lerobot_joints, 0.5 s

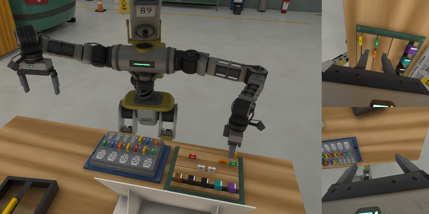R joints 128 62 -99 96 -69 111 -143, 400 -330 315, 0 0 -100, 0 -100 0, 110. L joints 69 79 -70 104 87 -91 104, 395 409 90, 0 -1 -100, 98 -18 0, 37. Torso joints 425. Base. Camera 1177 208 790, -83 -9 -55, -12 99 1
{"right_j1.pos": 127.8, "right_j2.pos": 61.8, "right_j3.pos": -99.5, "right_j4.pos": 96.4, "right_j5.pos": -69.0, "right_j6.pos": 111.5, "right_j7.pos": -142.8, "right_grip.pos": 100, "left_j1.pos": 69.5, "left_j2.pos": 78.7, "left_j3.pos": -70.0, "left_j4.pos": 103.6, "left_j5.pos": 86.6, "left_j6.pos": -90.7, "left_j7.pos": 103.9, "left_grip.pos": 34, "t1.pos": 425.1, "forward.pos": 0.0, "left.pos": 0.0, "turn_left.pos": 0.0}

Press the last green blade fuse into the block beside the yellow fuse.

{"right_j1.pos": 127.8, "right_j2.pos": 61.8, "right_j3.pos": -99.5, "right_j4.pos": 96.4, "right_j5.pos": -69.0, "right_j6.pos": 111.5, "right_j7.pos": -142.8, "right_grip.pos": 100, "left_j1.pos": 66.2, "left_j2.pos": 78.7, "left_j3.pos": -71.4, "left_j4.pos": 100.2, "left_j5.pos": 84.9, "left_j6.pos": -86.1, "left_j7.pos": 104.4, "left_grip.pos": 34, "t1.pos": 425.0, "forward.pos": 0.0, "left.pos": 0.0, "turn_left.pos": 0.0}
